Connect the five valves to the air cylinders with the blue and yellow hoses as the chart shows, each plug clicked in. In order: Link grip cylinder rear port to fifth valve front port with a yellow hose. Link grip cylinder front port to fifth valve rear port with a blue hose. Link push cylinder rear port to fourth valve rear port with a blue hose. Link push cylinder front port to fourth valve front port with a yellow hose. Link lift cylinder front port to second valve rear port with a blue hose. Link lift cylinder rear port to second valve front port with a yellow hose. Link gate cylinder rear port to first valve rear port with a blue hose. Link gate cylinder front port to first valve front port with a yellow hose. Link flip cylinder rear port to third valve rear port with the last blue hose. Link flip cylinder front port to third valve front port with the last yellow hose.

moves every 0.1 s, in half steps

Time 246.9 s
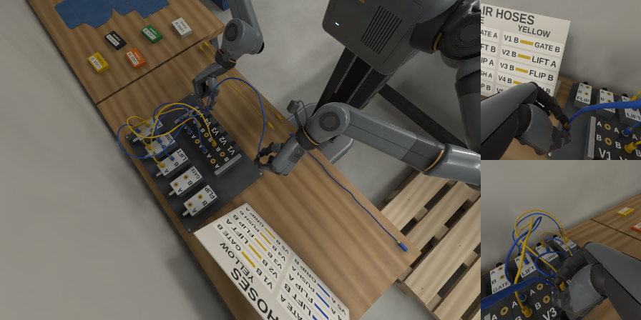C569 R463648353498574433403516521000t514535623i524557625m506545563r486543556e483597469 L504650308440574530529485595000t516464623i525441625m506455563r486458556e625614285

Re507554511
R500500502e510560506
R499500502500502500500e511560501
Re506536500
hold
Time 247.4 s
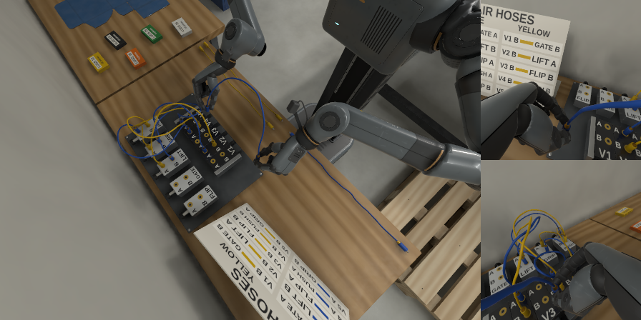C569 R463648353498574433404516521000t514535623i524557625m506545563r486543556e485610470 L504650308440574530529485595000t516464623i525441625m506455563r486458556e625614285

L500500500
hold
hold
R495484489500502498500 L499500488
R489466474499504496500 L499500471
R485450458499504496500t503512497i499488496 L499498455
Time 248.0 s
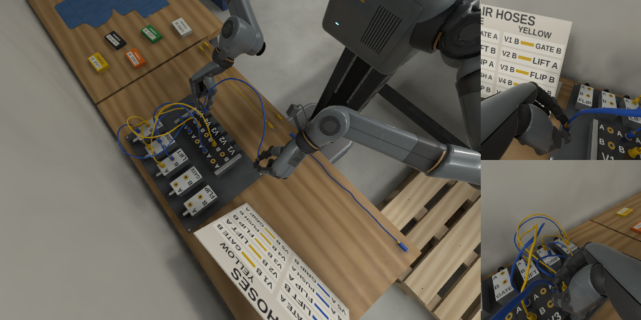C569 R461644349498574433404518523000t514535623i524557625m506545563r486543556e483610467 L504650304440575530529485595000t516464623i525441625m506455563r486458556e626613285

R479446450499506494500t503511497i499489496 L499498447
R464458441497514488500 L499500438
R450478434496520484500 L497500433
R441490428496518484500t503512496i499488495e488502412 L493500423e510482498
R438496425497516488500t504514496i499486494e492498413 L490502420e501480498
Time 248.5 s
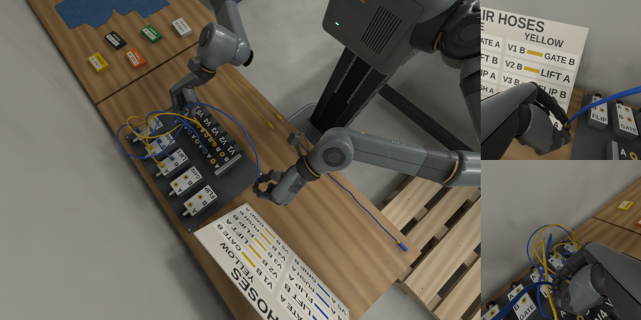C569 R449635332497572431411529534000t514535623i524557625m506545563r486543556e479611448 L503649286441574530529485595000t516464623i525441625m506455563r486458556e629609285

R443510424498512490500t504516495i499484493e499500416 L492502426
R452526425499508494500t504518494i498482492 L491500438t503489496i499511496
R464546431497506497500t505520493i499480491 L494498460t503491497i499509497r500499500
R476564436t505522492i498478490 L497498480
R483574442
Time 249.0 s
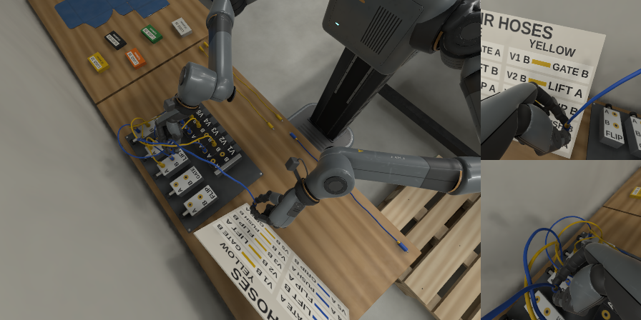C569 R439646312497572430414534539000t512536623i524556625m506545563r486543556e481613426 L501650274440574530529484595000t516464623i525441625m506455563r486457556e628607284

R489574447
R493566454
R493554463 L500500500
R495540472500500502500
R496530483e511502477
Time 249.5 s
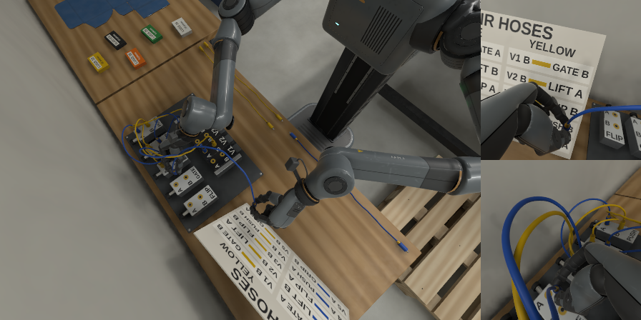C569 R437660302497572431414534539000t511537623i524556625m506545563r486543556e487619413 L501650274440574530529485595000t517464623i525441625m506455563r486457556e628607284

R498516492t508518494i499482492
Rt507511497i499488495
Rt507509498i499490496
hold
hold
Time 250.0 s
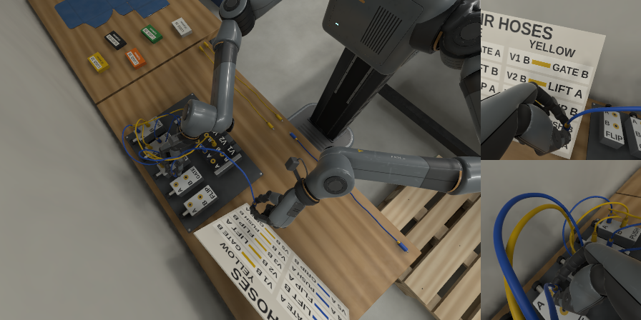C569 R437662301496572430414533539000t513536623i524557625m506545563r486543556e488618411 L501650274440574530529485595000t517464623i525441625m506455563r486457556e628607284

hold
hold
hold
R495506487500500498500
R491510473499500496500
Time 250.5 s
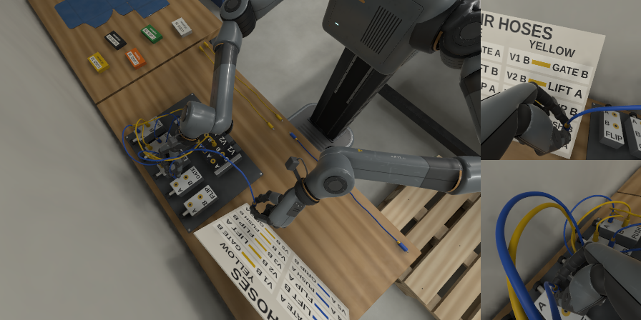C569 R436663300497572430414534539000t514535624i524557625m506545563r486543556e489618410 L501650274440574530529485595000t517464623i525441625m506455563r486457556e628607284

R493512471497500495500
R493512479t504513496i499487495
R495512489500500498500t504511497i499489496
R499514496
R500514500
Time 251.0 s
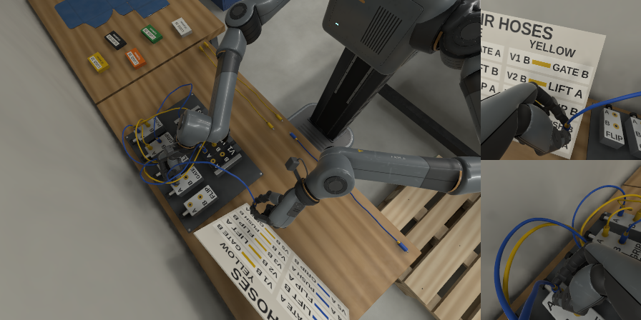C569 R434666295499571430415537539000t514535623i524557625m506545563r486543556e493618403 L501650274440574530529485595000t517464623i525441625m506455563r486457556e628607284

R500512500
R500510500
R500512500t504512496i499488495
R500514500t504514496i499485495
R500516500t505516495i499484494
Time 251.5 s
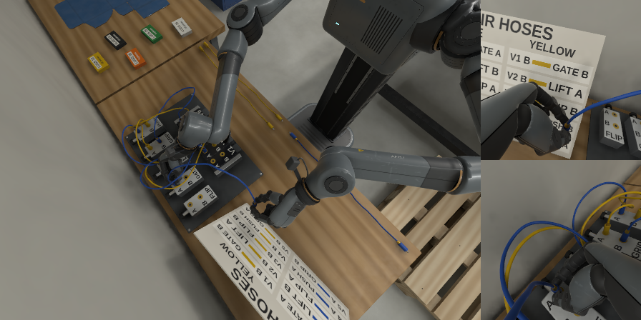C569 R434667295498571429415536538000t514535623i524556625m506545563r486543556e493619402 L501649274440574530529485595000t517464623i525441625m506455563r486457556e628607284

Rt505518494i499482492
Rt505521493i498480491
Rt505523492i498478490
hold
hold
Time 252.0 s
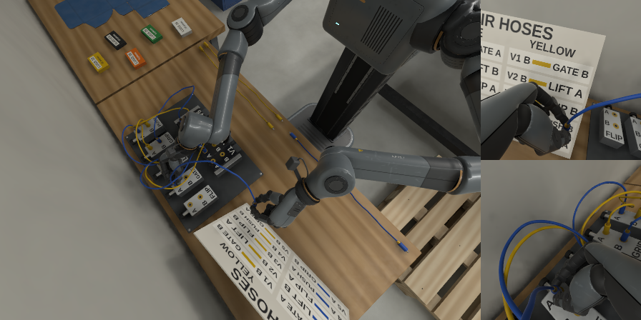C569 R435667295498571429415536538000t512535623i524555625m506545563r486543556e494619402 L502650274440574530529485595000t517464623i525441625m506455563r486457556e628607284

hold
hold
hold
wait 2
R497514503
R495516503
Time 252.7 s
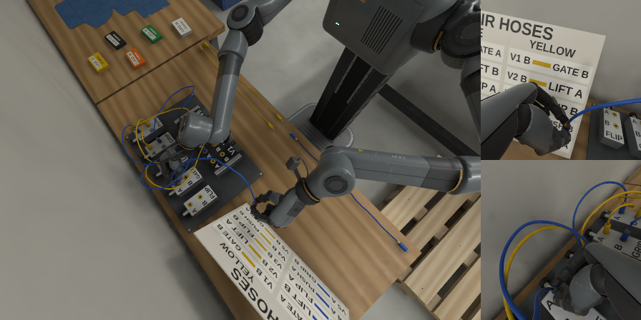C569 R435668295498571429415536538000t512535623i524554625m506545563r486543556e494619402 L502649274440574530529485595000t517464623i525441625m506455563r486457556e628607284

R493518504
R495522503
R495524503
R495526503
R495528503
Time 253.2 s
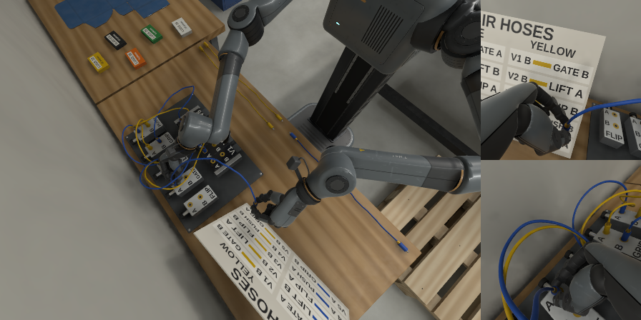C569 R434668295498570429415536538000t512534624i524553625m506545563r486543556e494620402 L502649274440574530529485595000t517464623i525441625m506455563r486457556e628607284

R495528503
R495530503
hold
hold
hold
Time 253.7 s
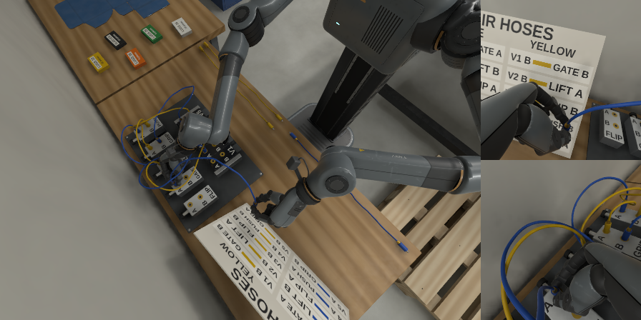C569 R434669296498570429415536538000t511534624i524552624m506545563r486543556e494620402 L502649274440574530529485595000t517464623i525441625m506455563r486457556e628607284

hold
hold
R496514501
R496506501
R496500501
R496496501 Lt502492498i499510496
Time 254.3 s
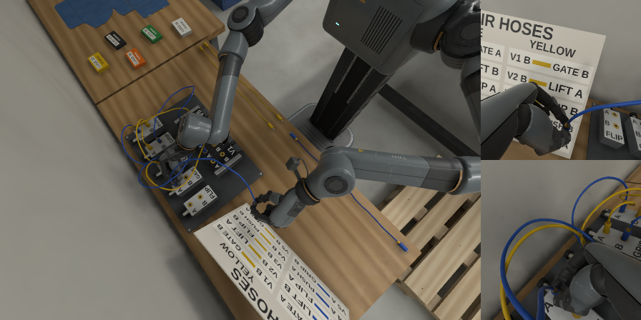C569 R434669296499571429415537538000t511534624i524553624m506545563r486543556e494620402 L501650274440574530529485595000t517464623i525441625m506455563r486457556e628607284

R497496503t507518494i499488494m500499503r500499502
R497496503t506504498i500502498m500500506r500499505
Rt506495500i501511500m500498508r500498509
Rt506493500i501511500m500500507r500499508
Rt505492500i501511501m500500508r500499506
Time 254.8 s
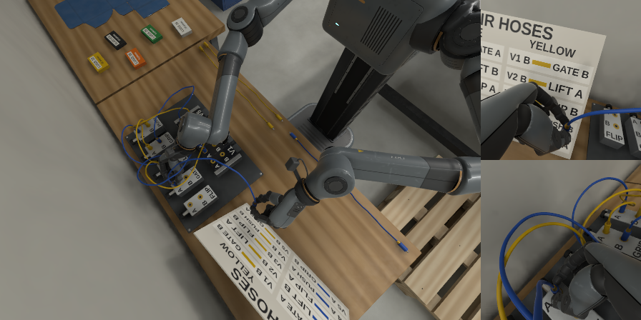C569 R434669296499571429415537539006t515530623i525561624m506544571r487541564e494620403 L501650274440574530529485595000t516465624i525442624m506455563r486457556e628607284

Rt504495500i501505501m500501507r500500504
Rt501498500i500501500m500500506r500500503
R499498502t499501500r500500502
R501488512 L497500505
R504478526i500499500 L496500509
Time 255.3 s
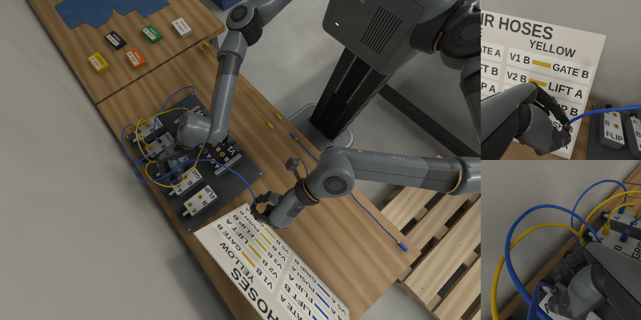C569 R434668296498571429415537539012t517527623i525566625m506544578r487540568e493620404 L501650274440574530529485595000t516465624i525442624m506455563r486457556e628608284

R505462538m500500499e466490554 L495498514
R507450546m500500498r500500499e464484563 L496498516502500500500
R509434553e464480569 L494498516
R511424559m500500498 L494498516
R512418563m500500498r500500499 L494500516
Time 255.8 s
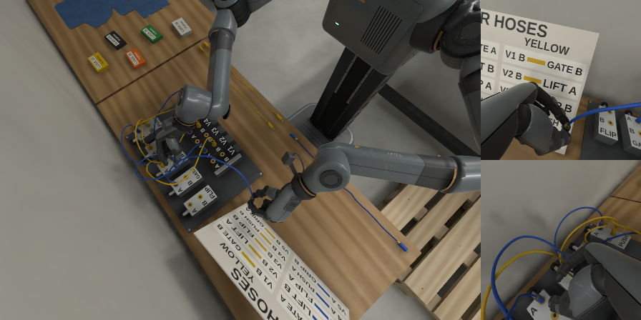C569 R436653309498571429415536539011t517527623i525565625m506544576r487540568e484616421 L499650278441574531529484594000t516465624i525442624m506455563r486457556e626608284

R508420566502498500500 L494500516500502500500
R502428574509494502500 L494500518
R494442584516490504500e483464572 L492498518
R484458593520488505500e486458574 L492498518
R477472597524486506500 L491498521502500500500
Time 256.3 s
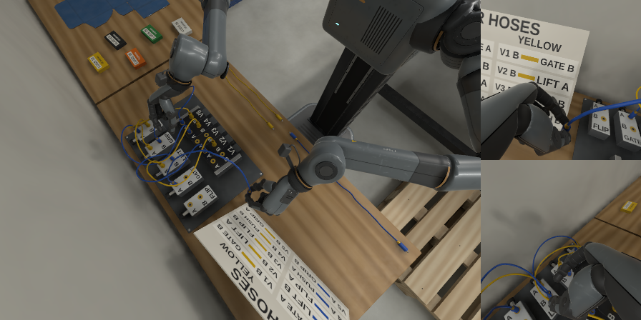C569 R435637330499577436412530537011t517527623i525565625m506544575r487540567e478608440 L498649282441574531529484594000t516465624i525442624m506455563r486457556e624610284

R473486596527484508500 L491500521501502498500
R468496595529482509500 L491500521
R466502595531482509500 L491500521
R466506595533482508500 L491500521
R464512594531482509500e509472553 L489500521502502500500
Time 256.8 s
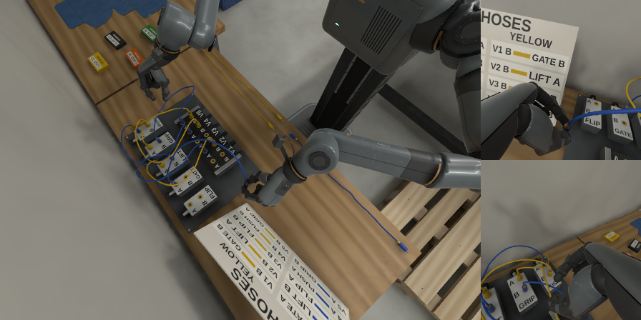C569 R427636357500591459405513529011t517527623i525565625m506544575r487540567e479601456 L495649288442575532530483594000t516465624i525442624m506455563r486457556e621611285

R463518592532482511500 L488498519
R465524589532482511500 L486500520502502500500
R467534589531482509500 L485500520502502500500
R466540585529484509500 L482500519501504498500
R465546583527484510500 L479500522501504498500e473496501
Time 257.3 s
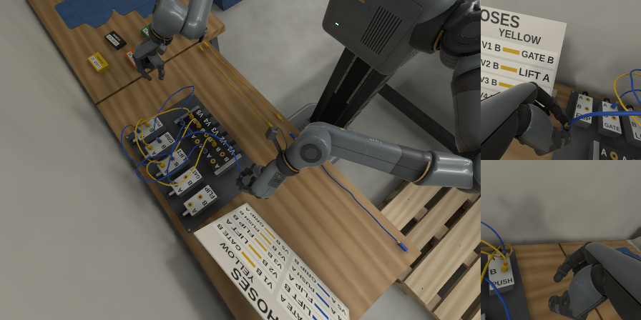C569 R417644382496599486401498514011t517527623i525565625m506544575r487540567e483597469 L491649293443575535532481593000t516465624i525442624m506455563r486457556e616613285

R469552580527484510500 L478502520501504498500
R475554581527484510500 L478502520502504500500
R488552583529484509500 L479502522504504499500
R501546586530482511500 L477502522
R520538588530482511500 L479502522501502498500
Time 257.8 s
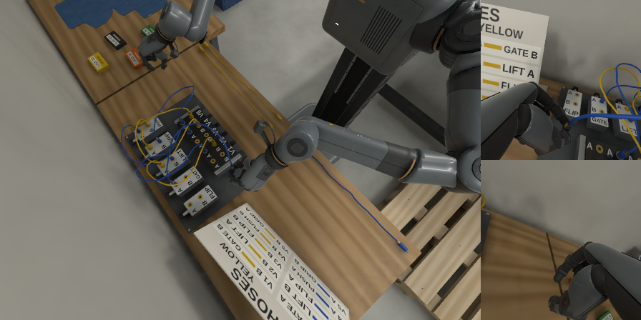C569 R412658405487599511401487497011t517527623i525565625m506544575r487540567e488596479 L485650299446575538535478591000t516465624i525442624m506455563r486457556e609613286

R539532587530482511500 L479504522501504498500
R552524584529484509500 L480504519504504499500
R561520579529484507500 L482506519504504499500
R567518576527484508500 L482508519
R567518576527484508500 L482512519500502498500t503490497i499508497
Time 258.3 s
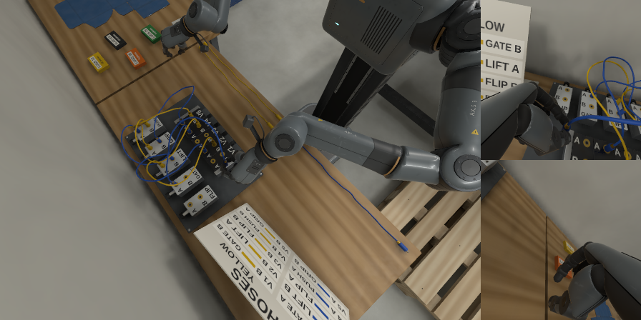C569 R425664428475591533404482477011t517527623i525565625m506544575r487540567e498586492 L480652305448575542537476590000t516465624i525442624m506455563r486457556e603615287

R565518576527486508500 L479518522
R562516575525486508500 L476526520502502500500
R556514566522488507500 L476534520
R549514556520490505500 L478536518e476514512
R537512542516492504500 L483532513
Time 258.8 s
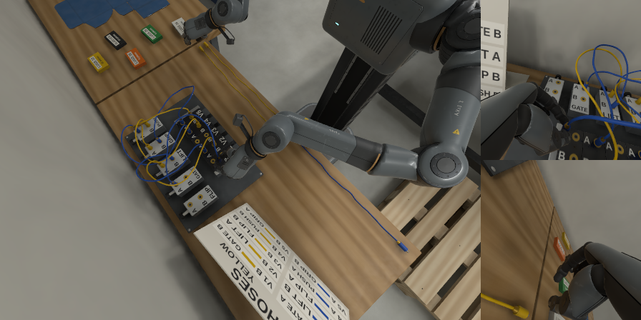C569 R440668447463580548410482461011t517527623i525565625m506544575r487540567e508575497 L474659310450575543539475589000t516464623i525442624m506455563r486457556e596619290

R524508531511494503500 L486522510
R513504517 L493514506
hold
hold
hold
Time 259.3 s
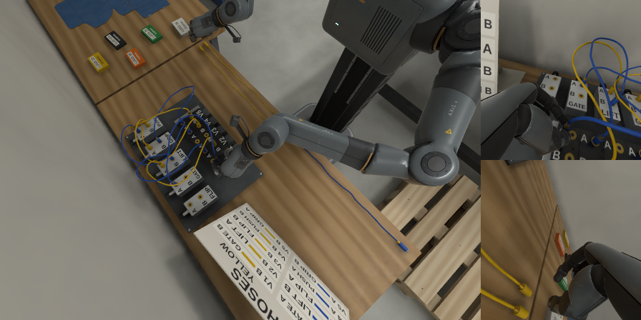C569 R444669451461577551411482458011t517527623i525565625m506544575r487540567e509573497 L472662311449575543538475589000t516464623i525442624m506455563r486457556e594621292

hold
hold
hold
hold
hold
L487506507
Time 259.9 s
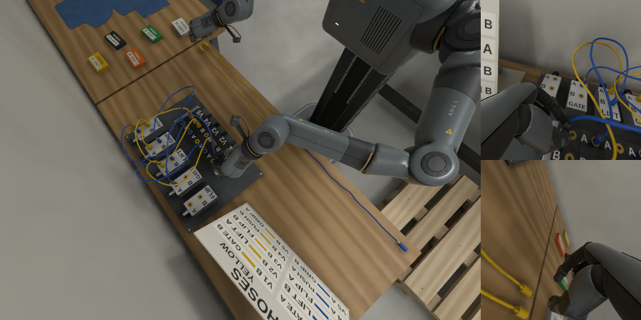C569 R444669451461577551411482458011t517527623i525565625m506544575r487540567e509573497 L472662311449575543538475589000t516464623i525442624m506455563r486457556e594621292

L476514512501500498500
L475516515
L482516509
L491514504
L497514503
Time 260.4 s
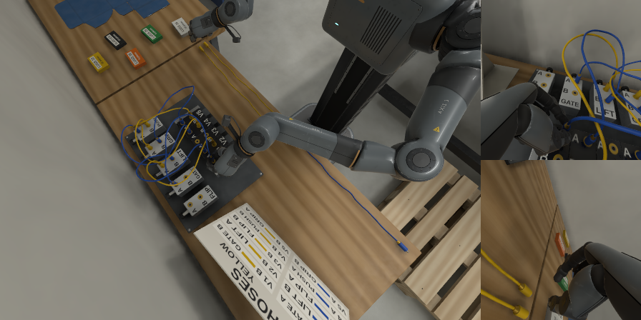C569 R443669451461577551411482458011t517527623i525565625m506544575r487540567e509573497 L467666314450575543538474589000t516464623i525442624m506455563r486457556e589623295

L500512500
L500512500
L500510500
L500510500
L502510500
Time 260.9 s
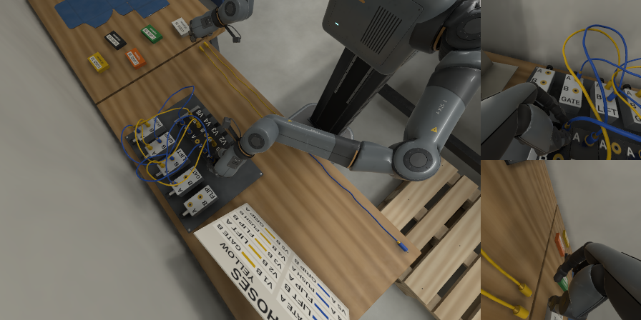C569 R444669451461577551411482458011t517527623i525565625m506544575r487540567e509573497 L467668314450575543538474589000t517465623i525442624m506455563r486457556e589624295

L502512500t503488496i499511496
R500500500 Lt503486496i499513496
Lt503484495i499514495
Lt503482494i499516494
L500508500501500498500t503480493i498518492
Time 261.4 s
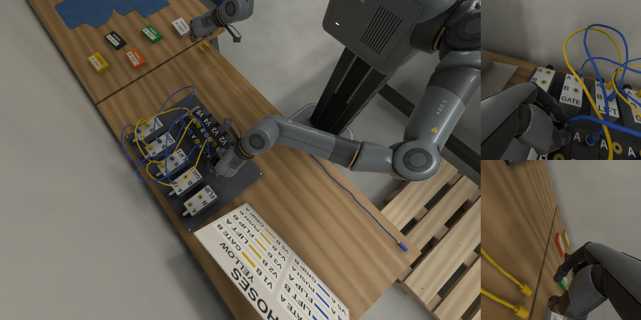C569 R444669451461577551411482458011t517527623i525565625m506544575r487540567e509573497 L467669314450575543538474589000t517464623i524442625m506455563r486457556e589624296

Lt503479492i498519491
hold
Lt505480492
hold
hold
